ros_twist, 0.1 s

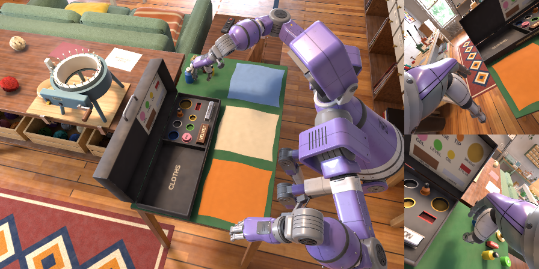R 612 -209 111, 0 0 -100, 100 -7 0, 42, tips 15 18 124, 24 75 126, 6 75 126, -10 40 66. L 325 482 208, 0 0 -100, -100 0 0, 96, tips 15 12 123, 21 -106 124, 4 -106 125, -13 -107 122. Base. Camera 401 717 1096, 13 -53 -84, -98 -18 -4

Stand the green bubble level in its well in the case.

right_twist: {linear: {x: -0.010, y: -0.214, z: 0.002}, angular: {x: 0.01, y: -0.02, z: -0.07}}
right_gripper: {position: 0.041}
right_thumb: {thumb_x: 0.000, thumb_y: 0.000, thumb_z: 0.000}
right_index: {index_x: 0.000, index_y: 0.000, index_z: 0.000}
right_middle: {middle_x: 0.000, middle_y: 0.000, middle_z: 0.000}
right_ring: {ring_x: 0.000, ring_y: 0.000, ring_z: 0.000}
left_twist: {linear: {x: 0.000, y: 0.000, z: 0.000}, angular: {x: 0.00, y: 0.00, z: 0.00}}
left_gripper: {position: 0.096}
left_thumb: {thumb_x: 0.000, thumb_y: 0.000, thumb_z: 0.000}
left_index: {index_x: 0.000, index_y: 0.000, index_z: 0.000}
left_middle: {middle_x: 0.000, middle_y: 0.000, middle_z: 0.000}
left_ring: {ring_x: 0.000, ring_y: 0.000, ring_z: 0.000}
cmd_vel: {linear: {x: 0.000, y: 0.000}, angular: {z: 0.00}}
